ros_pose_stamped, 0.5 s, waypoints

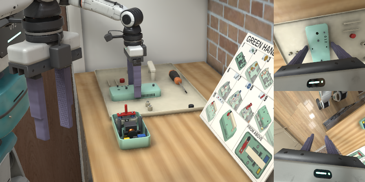R 323 -330 237, 0 0 -100, 52 85 0, 49. L 414 411 30, 0 0 -100, -25 97 0, 104. Base. Camera 529 -1031 574, -7 93 -36, 100 6 -3
right_pose: {position: {x: 0.3228, y: -0.3304, z: 0.2365}, orientation: {x: -0.271, y: -0.962, z: 0.001, w: 0.000}}
right_gripper: {position: 0.0489}
left_pose: {position: {x: 0.4136, y: 0.4114, z: 0.0299}, orientation: {x: 0.127, y: -0.992, z: -0.002, w: 0.001}}
left_gripper: {position: 0.1042}
base: {forward: 0.0000, left: 0.0000, turn_left: 0.000}

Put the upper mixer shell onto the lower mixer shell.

left_pose: {position: {x: 0.4135, y: 0.4122, z: 0.0223}, orientation: {x: 0.126, y: -0.992, z: -0.002, w: 0.000}}
left_gripper: {position: 0.0641}
